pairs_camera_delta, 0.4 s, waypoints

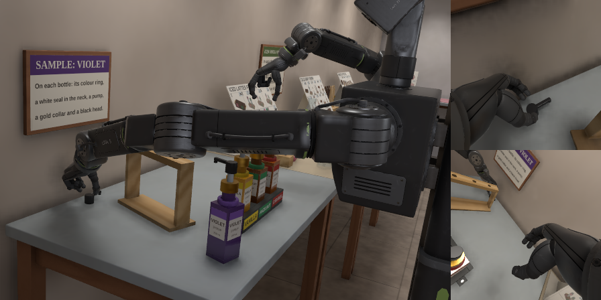R 114 -157 1341, -9 97 24, -98 -13 16, 46, tips 12 10 104, 20 69 105, 5 69 105, -9 33 55, -18 33 50. L -351 99 1176, 11 79 60, 90 19 -40, 34, tips 12 -16 104, 20 -63 105, 5 -63 105, -8 -34 55, -18 -33 50. Base. Camera 1249, 9 -97 -24

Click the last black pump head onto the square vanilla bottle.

R: position x=-1 y=+0 z=+0 rotation rx=+0.0 ry=+0.1 rz=+0.4 grip=+1 thumb thumb_x=+0 thumb_y=+0 thumb_z=+0 index index_x=+0 index_y=-1 index_z=+0 middle middle_x=+0 middle_y=-2 middle_z=+0 ring ring_x=+0 ring_y=+0 ring_z=+0 little little_x=+0 little_y=+0 little_z=-1 | L: position x=-1 y=+19 z=+5 grip=-21 thumb thumb_x=+0 thumb_y=-11 thumb_z=+0 index index_x=+0 index_y=+11 index_z=+0 middle middle_x=+0 middle_y=+12 middle_z=+0 ring ring_x=+0 ring_y=+0 ring_z=+0 little little_x=+0 little_y=+0 little_z=+0 | base forward=+0 left=+0 turn_left=+0.0
